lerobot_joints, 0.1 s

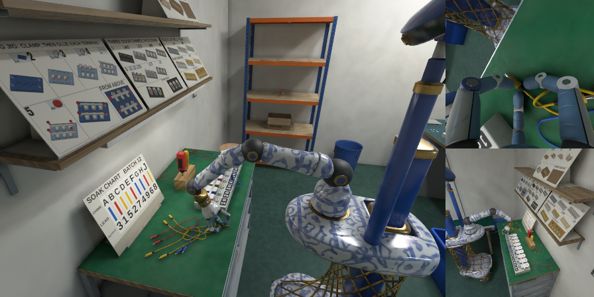R joints -6 71 -3 65 1 75 -3, 513 32 4, -50 -6 -86, 86 10 -51, 19, tips 0 -18 133, 16 6 132, -16 6 132. Torso joints 589. Base. Camera 305 870 837, 21 -87 -43, -97 -24 0
{"j1.pos": -6.1, "j2.pos": 70.8, "j3.pos": -2.7, "j4.pos": 64.9, "j5.pos": 1.4, "j6.pos": 74.9, "j7.pos": -3.1, "grip.pos": 13, "thumb_x.pos": 0.0, "thumb_y.pos": -18.3, "thumb_z.pos": 132.6, "index_x.pos": 15.9, "index_y.pos": 6.4, "index_z.pos": 131.7, "middle_x.pos": -15.5, "middle_y.pos": 6.3, "middle_z.pos": 131.8, "t1.pos": 589.4, "forward.pos": 0.0, "left.pos": 0.0, "turn_left.pos": 0.0}

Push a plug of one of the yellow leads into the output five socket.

{"j1.pos": -6.1, "j2.pos": 71.3, "j3.pos": -2.7, "j4.pos": 64.5, "j5.pos": 1.4, "j6.pos": 75.1, "j7.pos": -3.0, "grip.pos": 15, "thumb_x.pos": 0.0, "thumb_y.pos": -18.4, "thumb_z.pos": 132.7, "index_x.pos": 14.9, "index_y.pos": 11.4, "index_z.pos": 132.7, "middle_x.pos": -15.6, "middle_y.pos": 11.3, "middle_z.pos": 132.7, "t1.pos": 589.0, "forward.pos": 0.0, "left.pos": 0.0, "turn_left.pos": 0.0}
